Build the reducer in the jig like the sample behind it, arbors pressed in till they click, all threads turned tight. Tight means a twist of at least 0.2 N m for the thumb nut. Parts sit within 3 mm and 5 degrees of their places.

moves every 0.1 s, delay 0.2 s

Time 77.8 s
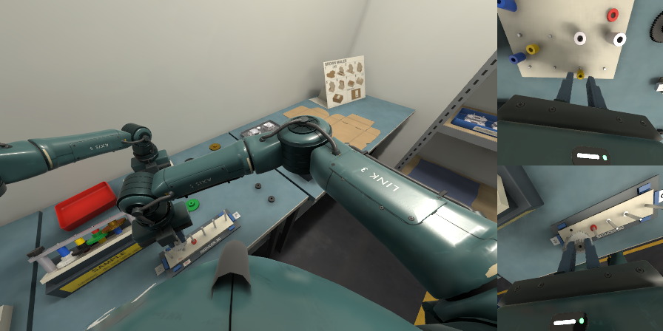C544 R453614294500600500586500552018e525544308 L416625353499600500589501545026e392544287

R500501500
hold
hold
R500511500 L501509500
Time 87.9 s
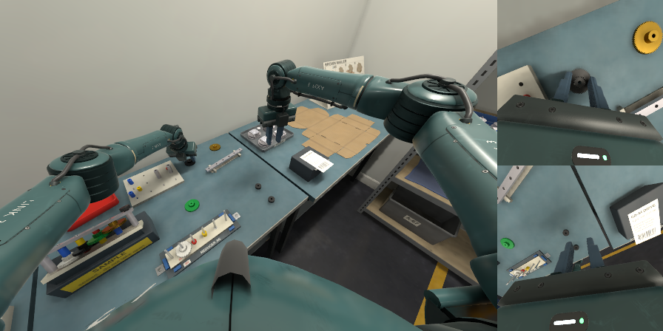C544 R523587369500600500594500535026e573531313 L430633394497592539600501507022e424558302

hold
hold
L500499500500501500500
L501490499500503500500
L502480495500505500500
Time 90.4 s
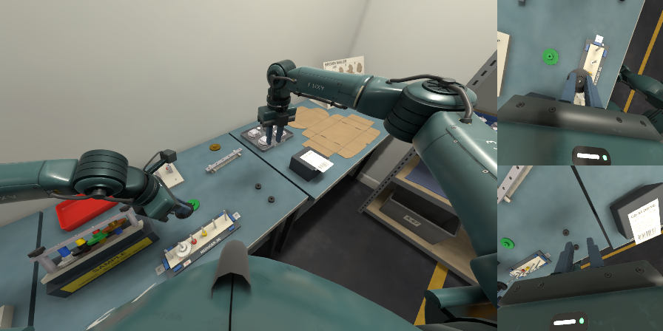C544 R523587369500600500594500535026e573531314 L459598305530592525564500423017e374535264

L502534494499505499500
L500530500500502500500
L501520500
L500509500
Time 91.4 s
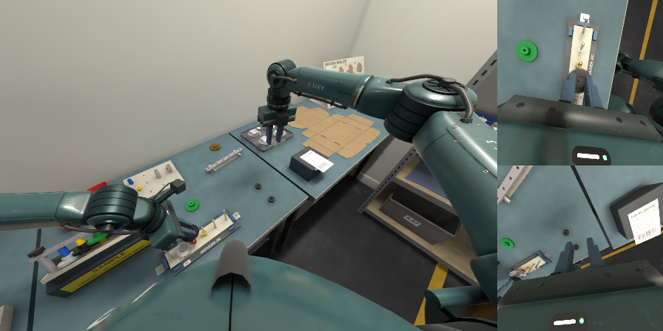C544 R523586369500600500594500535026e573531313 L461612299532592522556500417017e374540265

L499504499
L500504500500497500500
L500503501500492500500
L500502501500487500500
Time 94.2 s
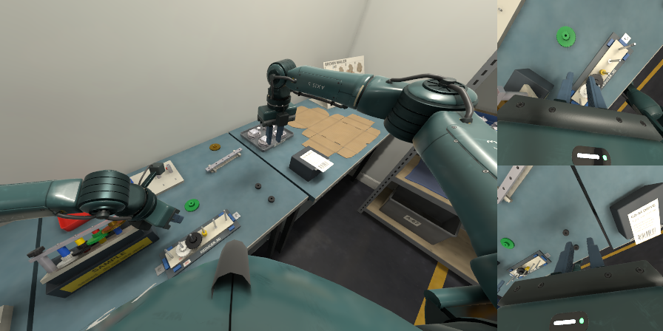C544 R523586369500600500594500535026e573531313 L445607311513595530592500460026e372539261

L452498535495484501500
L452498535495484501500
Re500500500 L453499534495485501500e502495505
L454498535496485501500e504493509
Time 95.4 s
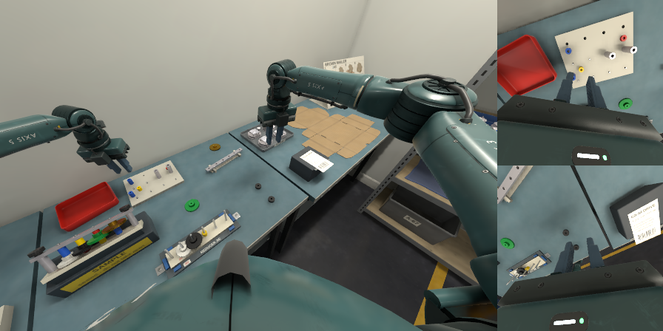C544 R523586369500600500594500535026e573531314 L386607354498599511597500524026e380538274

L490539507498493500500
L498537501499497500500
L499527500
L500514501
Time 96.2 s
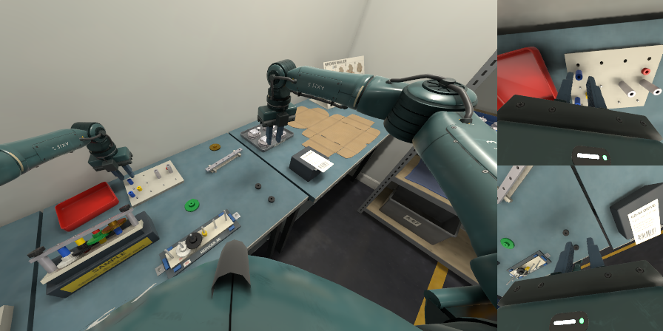C544 R523586369500600500594500535026e573531313 L380623358497600507594500535026e387547282

L499510498
L500513498
L500512499
L500509500
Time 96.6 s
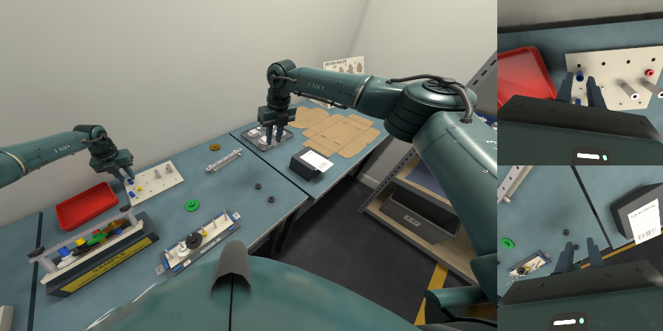C544 R523586369500600500594500535026e573531313 L380627357496600507593501536026e388548282

L500506501
hold
hold
hold
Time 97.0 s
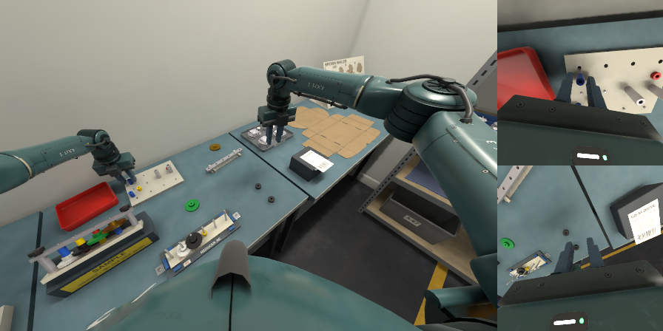C544 R523586369500600500594500535026e573531313 L380629357497600507593501536026e389550283

L500500499501500500474
hold
hold
hold
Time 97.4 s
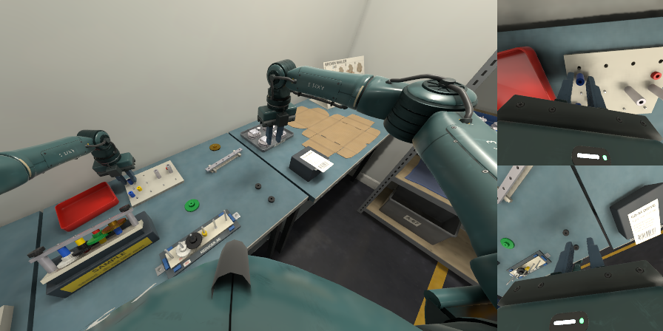C544 R523586369500600500594500535026e573531313 L380629357496600508593500536015e388549282

hold
hold
L503494499500501500500
L507483497500504500500
L518475491500506501500
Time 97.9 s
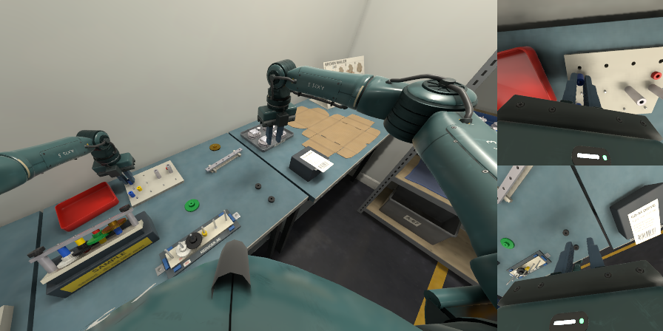C544 R523586369500600500594500535026e573531313 L380629357497600508593500536013e388549282

L532474483499508501500
L544478477499508500500
L548481475499508499500e488485485
L549484475500508499500e492487490
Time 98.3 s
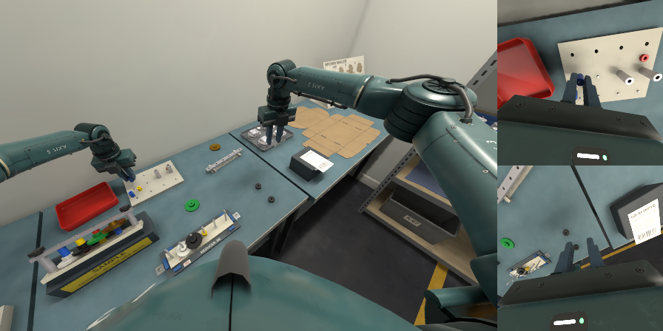C544 R523586369500600500594500535026e573531314 L390620353496600508596501527013e382542276

L549485475499509500500
L550485475499509500500
L550484475500509500500
L549485475500509500500
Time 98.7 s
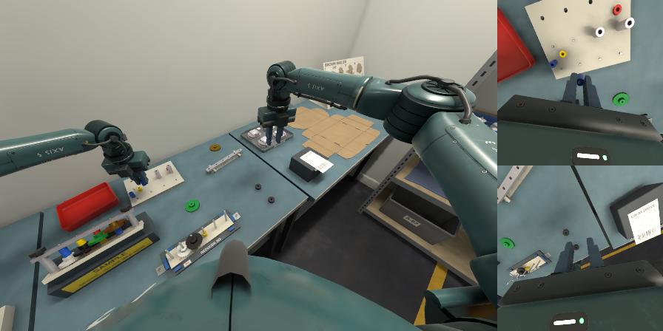C544 R523587369500600500594500535026e573532314 L410614342498600508599501515013e379539273

L549485475499509499500
L549485475499509499500e509490511
L550485475499509500500e512490515
L549485475500509500500
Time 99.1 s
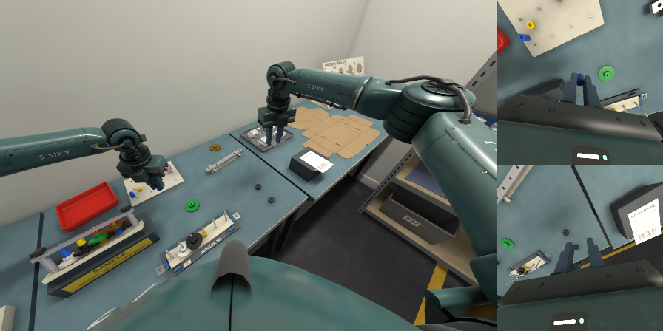C544 R523587369500600500594500535026e573532313 L431607332499600509600501502013e381536275

L550484476500509500500
L549485475499508500500
L550485476499508499500
L549490476500509499500
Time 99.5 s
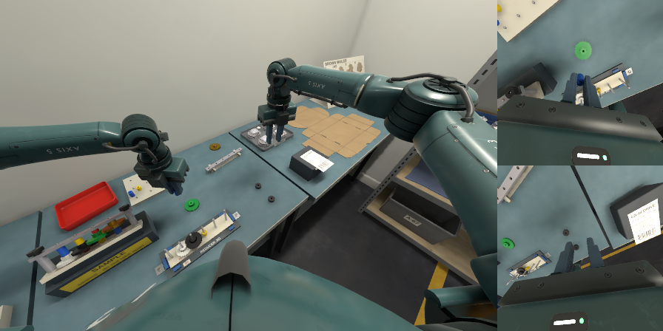C544 R523586369500600500594500535026e573531314 L452599322500600509599501490013e388531283

L547499476500511500500
L536515482500509500500e527503521
L518535491499505499500
L504542498
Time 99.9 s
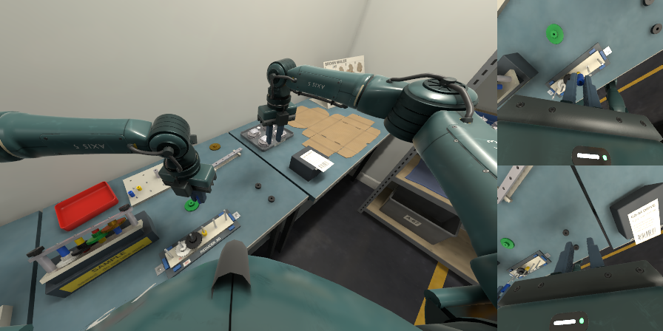C544 R523586369500600500594500535026e573531314 L472597312501600508597501476013e400530293

L499535500
L500519501501500500500
L500508500
hold
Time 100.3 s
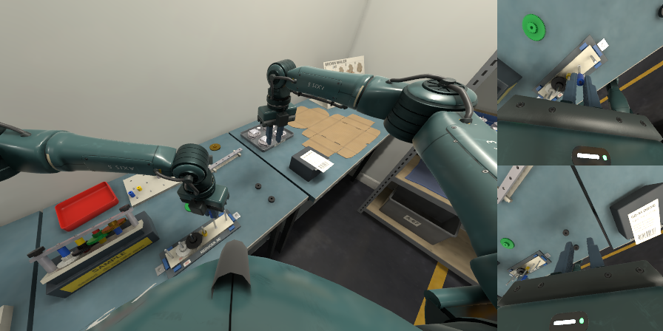C544 R523586369500600500594500535026e574531313 L474612310502600507596500474013e402538295

hold
hold
L499501500
L499503500499501500500
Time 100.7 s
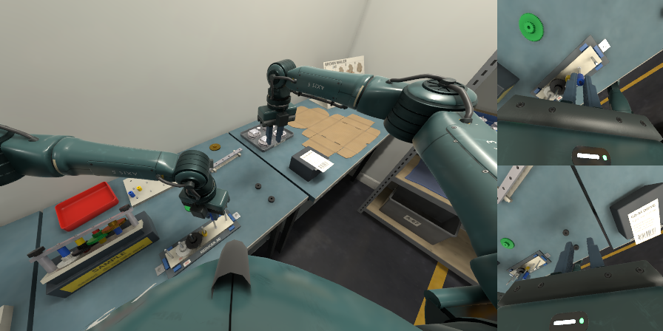C544 R523586369500600500594500535026e573531313 L474613310502600508596500474013e402538295

L499504500499507500500
L500504500500513500500
L500503500500517500500
L500503500500517500500
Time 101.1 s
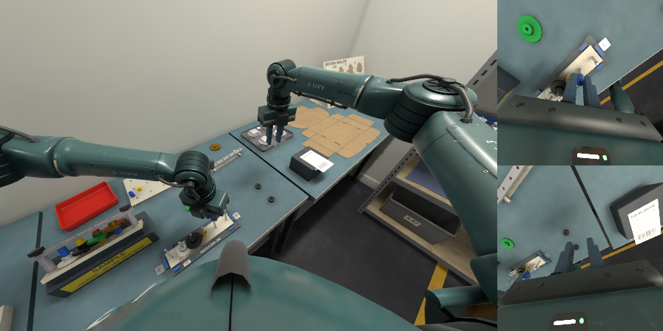C544 R523586369500600500594500535026e573531313 L474614310503600507594500465013e401539294

L500503500500517500500
L500505500500516500500
L500505500500510500500
hold
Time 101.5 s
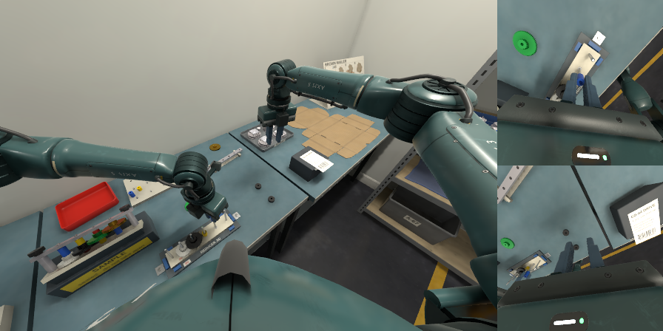C544 R523586369500600500594500535026e573531314 L474615310505600506582500443013e401539294

hold
L500510500500500500500
L500521500
L500525501
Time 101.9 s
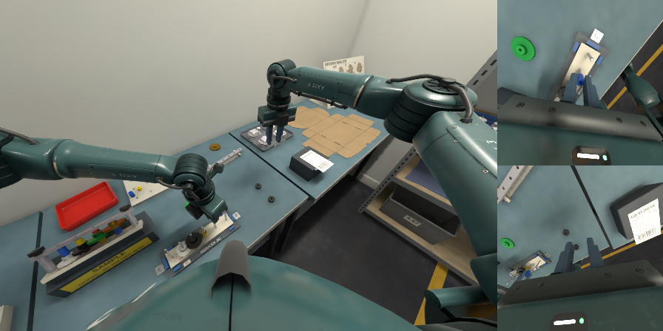C544 R523586369500600500594500535026e573531314 L474617310505600506580500441013e401540294

L500522501
L500516500
L500510501500500500510
L500502500500500500508
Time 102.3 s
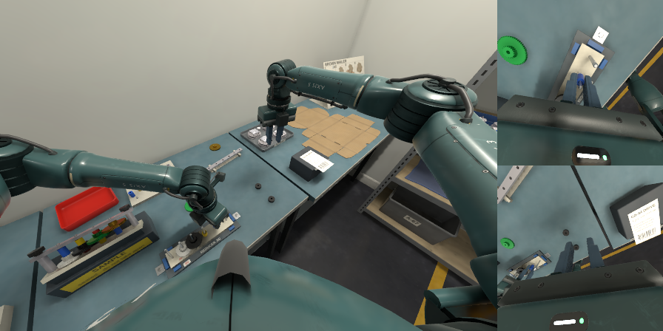C544 R523586369500600500594500535026e573531314 L474626310505600506580500440013e402545295

R498501499500499500507 L500496500
R489504495500498500500 L500484500
R476507489500497500500 L499473500500499500500e496482499
R464511483501495501500 L497465501500496500500
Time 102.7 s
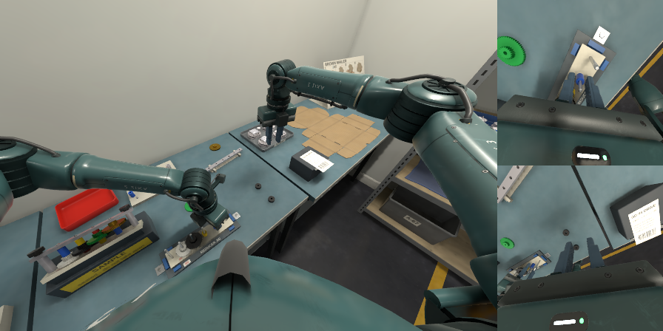C544 R522587368500600500593500536033e573531314 L474624310505600506580500440021e402544295

R456513480502493501500 L492463502499493500505
R453514478501493501500 L477471508499489501500
R451514478501493501500 L462483514499485501500
R451515477501493501500 L452492518499484500500
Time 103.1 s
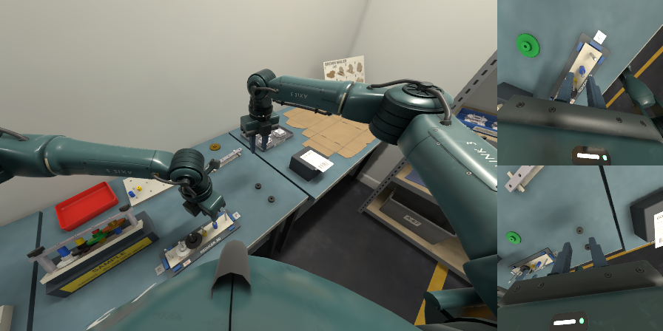C544 R505592360499600502590500544033e565534315 L470610312504600506586500448026e397536292

R452514478501493501500 L449496520499486500500
R453514478501493501500 L448499519499486501500
R452515478501493501500 L448500519499485501500e478497475
R452515478502493501500 L449499519499484501500
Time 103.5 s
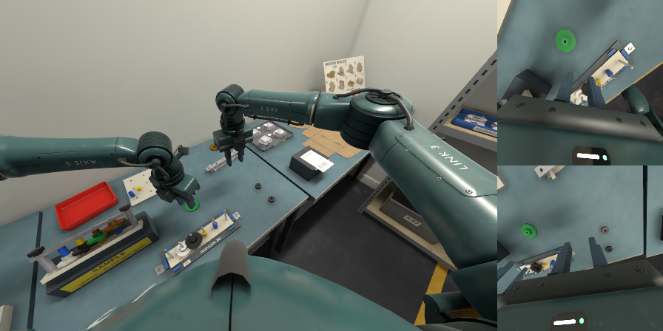C544 R485598351498600503585500553033e552537315 L449608320502600505595500468026e385535280

R452514478502493501500 L449499520499484500500
R452515478501494501500 L449500519498484500500
R453516478501494501500 L449499520499484501500
R455521479501493501500 L449499519499484501500
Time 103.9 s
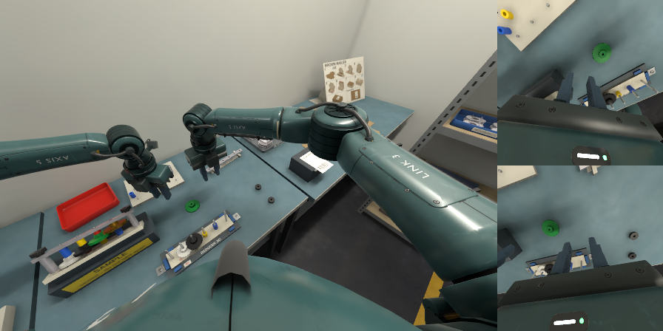C544 R465605342497600504579500561033e535541312 L427609328501600503600499491026e378536272

R460527482501492501500 L449499519499485500500
R475536488501494501500 L449500519499486500500
R490541495501497501500 L450501520499486500500
R499535500 L454506518499485500500
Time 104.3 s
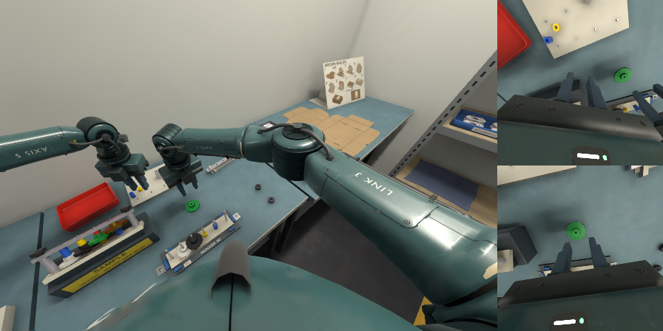C544 R449617335496600505573500568033e520549305 L406609336500600502599500513026e376537268

R500525500 L460513516499485500500
R500513500 L475525510499488501500e505506509
L490533504500492501500
R501499501 L499531501
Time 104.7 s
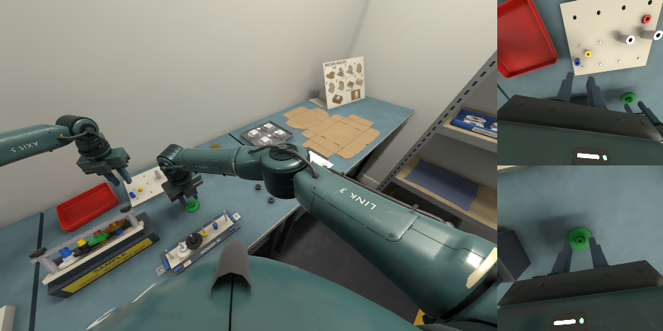C544 R449628334495600505573500569033e518555302 L390614342500600500595500533026e378539271

L499523500
L500512500500500500500
hold
hold
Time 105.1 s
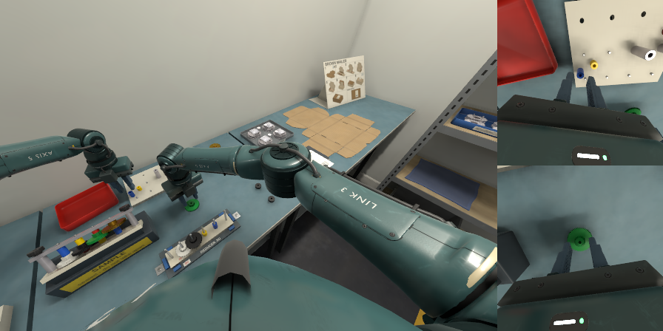C544 R449627335495600506573500569033e518554303 L389623342500600500593500535026e379542273

hold
L500500500
R500502500
R499508500
R498515500500499501500
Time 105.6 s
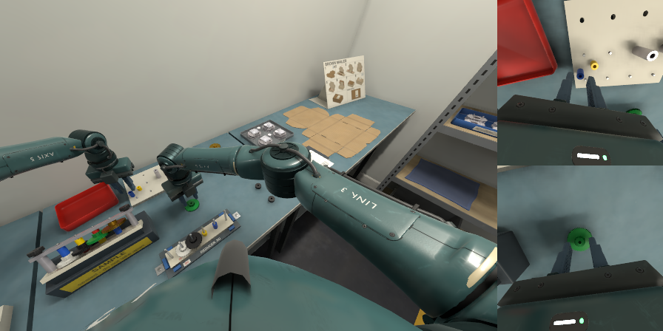C544 R449627335495600505573500569033e518554303 L389623342500600500593500536026e379542273

R498514500e497514494
R499508500e499515495
R500503499e500510497
hold
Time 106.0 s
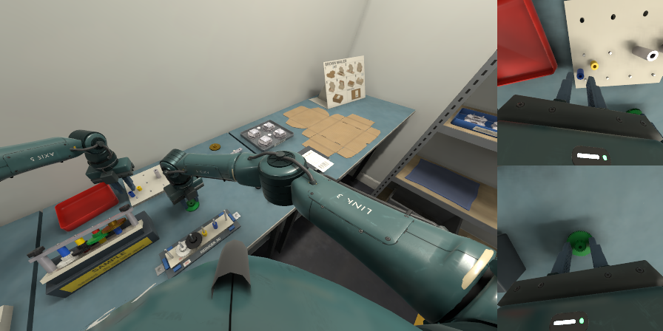C544 R448632334494600505572501569033e517559300 L389623342500600500593500536026e379542273

hold
R500500501500500500467
hold
hold
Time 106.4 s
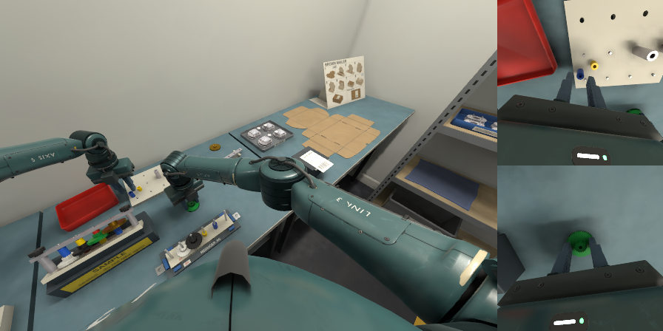C544 R448633335494600505572501569029e517560300 L389624342500600500593500536026e379542273

hold
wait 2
R500499500
R500493499500503500500
R501487498500507500500
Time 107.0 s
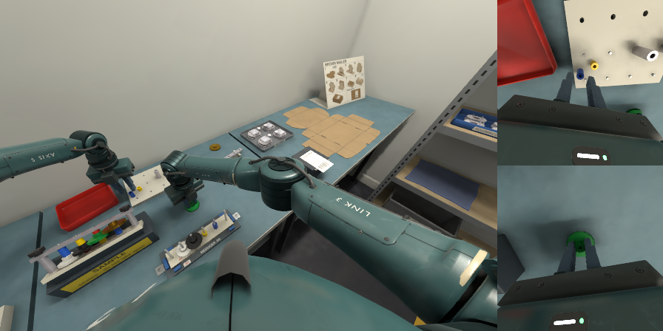C544 R448633335494600505572501569018e517560300 L389624342500600500593500535026e379542273

R504482494500512500500
R508479488500516500500
R513476481500518500500
R518475474499518500500
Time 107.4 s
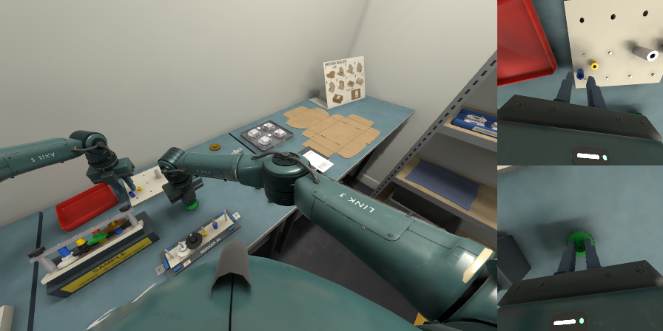C544 R449627333495600506580500560018e522557304 L389624342500600500593500535026e379542273

R520475470499518499500
R521476468499518499500
R521477466499518499500
R522478466499518500500
